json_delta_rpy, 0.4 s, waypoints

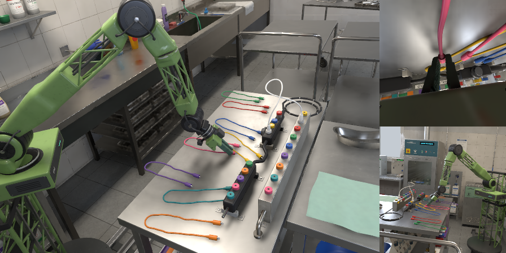R 924 -124 9, 60 -24 -76, 37 93 0, 14. Base. Camera 565 -1116 829, 16 83 -53, 96 -26 -12

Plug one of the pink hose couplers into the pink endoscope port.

{"arm": {"position": {"x": -9.0, "y": 6.3, "z": 35.1}, "rotation": {"roll": 0.1, "pitch": 0.4, "yaw": 0.1}, "grip": 0.00}}
